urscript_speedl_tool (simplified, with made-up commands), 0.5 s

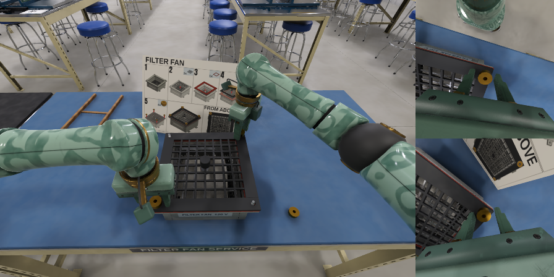R 111 421 437, 0 100 0, 60 0 80, 44. L -125 422 195, 0 100 0, -100 0 -7, 44. Base. Head 0 46. Camera 551, 0 72 69, 100 0 0

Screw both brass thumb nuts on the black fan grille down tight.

right: speedl(in_tool([0.001, 0.000, -0.001, 0.00, 0.01, -2.25]), a=5)
right: rq_move(154)
left: speedl(in_tool([0.001, 0.002, 0.000, -0.01, -0.01, -2.24]), a=5)
left: rq_move(154)
set_base([0.000, 0.000, 0.000])
set_head([0.00, 0.00])
